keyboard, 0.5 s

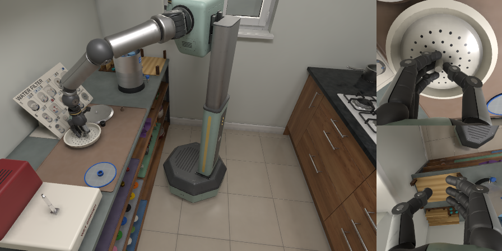R -108 501 1761, 0 100 1, -17 1 -99, 25, tips 0 -23 145, 23 21 147, 0 21 146, -23 20 146. L -563 838 871, -5 100 2, 90 5 -43, 12, tips 0 15 145, 23 -5 145, 0 -15 147, -23 -5 145. Base. Camera 1723, 2 66 75, 100 -3 0

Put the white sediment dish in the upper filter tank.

R> x1 L> d9 r56 w36 e4 x12 thumb 0 -3 -1 index 0 1 0 middle 0 2 -1 ring 0 1 0
